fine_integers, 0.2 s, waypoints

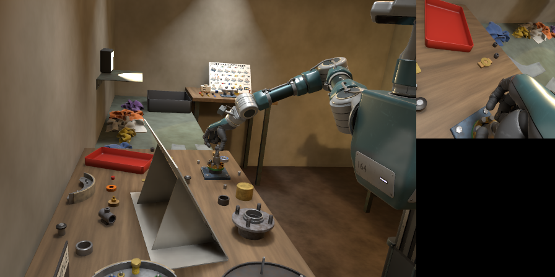R 327 -606 121, 13 9 -99, 54 -84 0, 15, tips 18 26 106, 18 68 108, 6 43 74, -10 41 66, -21 39 59. Base. Camera 599 637 555, -19 -94 -29, -98 17 8
32741,-60595,12062,-29624,-8657,-2281,1468,1768,2587,10631,1760,6767,10814,647,4344,7413,-1021,4072,6556,-2128,3947,5900,0,0,0

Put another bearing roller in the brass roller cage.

33756,-66429,11848,-31129,-2160,-2300,1396,1763,2582,10630,1762,6772,10810,647,4345,7423,-1027,4053,6491,-2162,3957,5845,5,-55,1
